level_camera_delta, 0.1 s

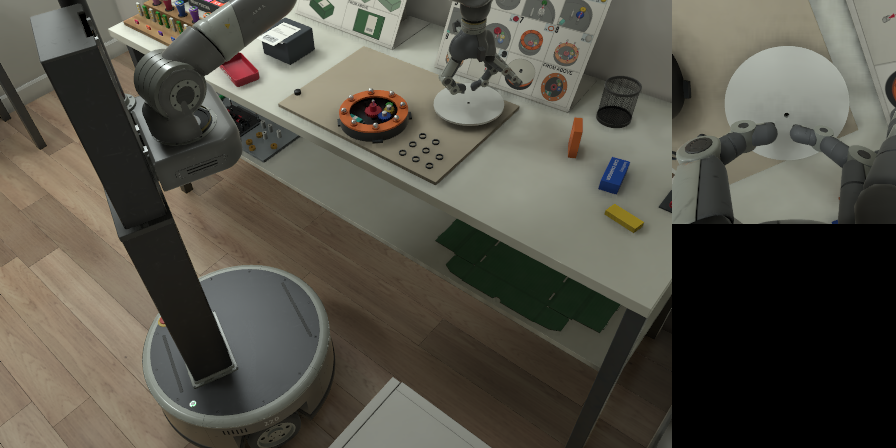R 267 933 1352, -1 100 0, 97 1 24, 14, tips 0 -20 158, 30 124 157, 0 17 160, -30 125 157. Base. Camera 1847, -7 72 69, 100 9 0

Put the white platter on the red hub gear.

R503500500500500499501t500499500m500500500r500500500 B500500500
